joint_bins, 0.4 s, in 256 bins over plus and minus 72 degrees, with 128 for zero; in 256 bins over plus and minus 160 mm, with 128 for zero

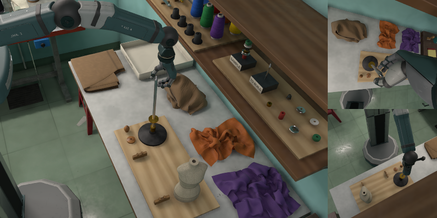R joints 3 67 47 65 24, 701 -1 378, -54 27 -80, 71 -36 -60, 28, tips 15 25 125, 24 69 126, 6 69 125. Torso joints 968. Camera 410 -994 1317, 22 65 -73, 97 -25 7

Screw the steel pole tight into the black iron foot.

123 134 117 133 43 75 128 128 128 128 128 128 128 128 128 128
